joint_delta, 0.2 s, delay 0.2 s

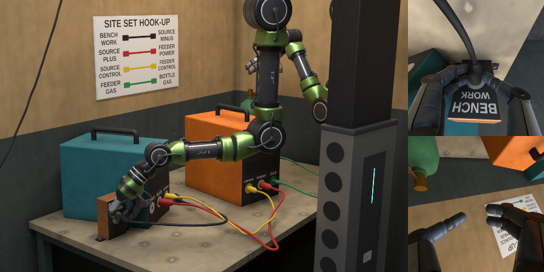R joints 8 7 138 -2 -90 -104, 564 -208 436, 62 52 -59, -49 84 22, 31, tips 0 -24 129, 12 24 130, -12 24 130. L joints 62 -7 96 -6 -44 -136, 321 594 72, 41 3 -91, -8 100 0, 22, tips 0 18 143, 12 -22 146, -12 -19 146. Torso joints 754. Base. Camera -1019 1446 712, 73 -65 -24, -66 -75 0

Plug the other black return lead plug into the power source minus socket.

Rt500500500i500500500m500500500 L500500499500500500509t500506502i500498500m500494501 B500500500
